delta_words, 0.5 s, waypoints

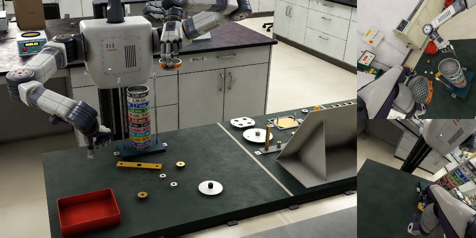R -293 710 1209, 0 100 2, 14 -2 99, 22, tips 17 21 106, 17 73 108, 6 44 74, -10 40 66, -22 39 60. L -36 448 1416, 9 100 -1, 17 0 99, 74, tips 15 -4 124, 24 -93 125, 6 -93 125, -10 -43 56, -22 -42 51. Base. Camera 800, 0 43 90, 100 1 0

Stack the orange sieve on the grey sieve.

R right 0 tipaway 0 open 1t500500500i500500500m500500500r500500500l500500500 L left 112 down 5 near 26 ccw 28 close 15t500481499i499507501m500510500r500500500l501501501 B500500500
